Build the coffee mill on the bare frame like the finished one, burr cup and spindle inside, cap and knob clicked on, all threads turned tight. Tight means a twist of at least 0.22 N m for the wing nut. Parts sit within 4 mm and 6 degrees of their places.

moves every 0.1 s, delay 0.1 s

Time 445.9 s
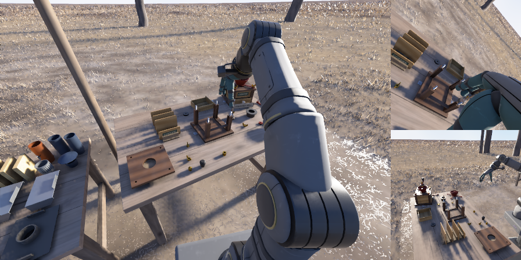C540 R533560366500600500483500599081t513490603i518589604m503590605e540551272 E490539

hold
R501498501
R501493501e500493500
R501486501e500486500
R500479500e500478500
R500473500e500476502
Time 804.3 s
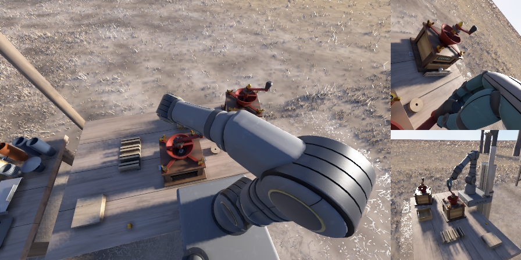C555 R513618333500600500587500549021t515524606i518558607m504556607e541545263 E489554

hold
Rt497504498i499492498m500488495
R500500501500501500500t499501500i500497500m500496499
Rt500501500i500501500m500501500
R500497501500500500500t501501500i500503500m500503500
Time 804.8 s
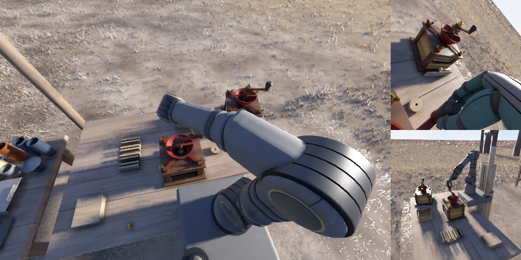C555 R513618333500600500588500548023t515521606i518557606m504555607e540545263 E489554

R500486500500499500500t501500500i500503500m500503500
R499473501499497500500t500499500i500503500m501502500
R495466504499491500500t499495499i500505500m501505500
R489467508498484499500t498492498i500507499m500508498
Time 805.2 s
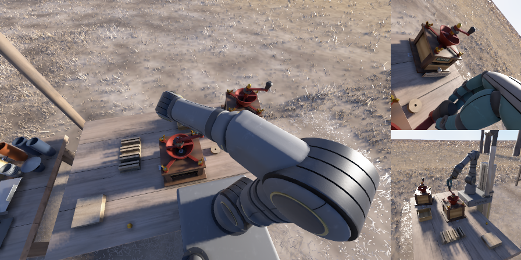C555 R513614333500600500587500549028t516520607i518561607m504559607e541545262 E489554

R482473513498479498500t498490498i500509499m499510498
R477479517498476498500t498493499i500505499m499505499
R475486522498476498500t499497499i500500499m500502499
R474491525498476498500
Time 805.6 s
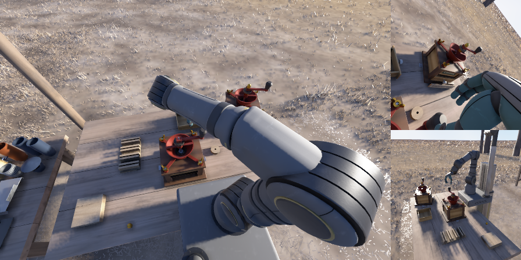C555 R507604337502600498574500567045t514511605i518570606m504568606e542545262 E489554

R475496527498477498500
R476499529498477498500
R479503530499477498500
R482506532499476498500
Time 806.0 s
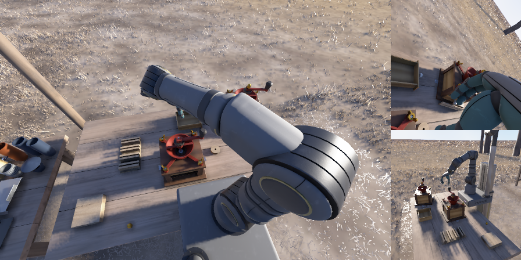C555 R498602345506600496552500586044t513511604i518568605m504568605e538545267 E489554

R485509532499476498500
R487512533500476498500
R490514533500477498500
R493516533500477498500
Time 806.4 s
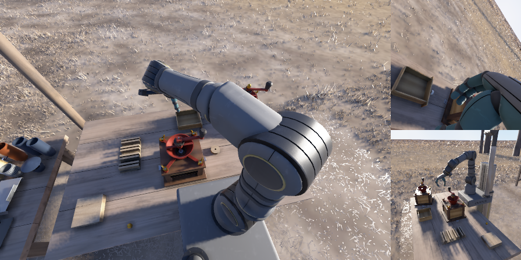C555 R492604357510599497525501597044t513511604i518568605m504568605e535545274 E489554

R496518532500477498500
R499519531500476498500
R501521530501476498500
R503521530501476498500
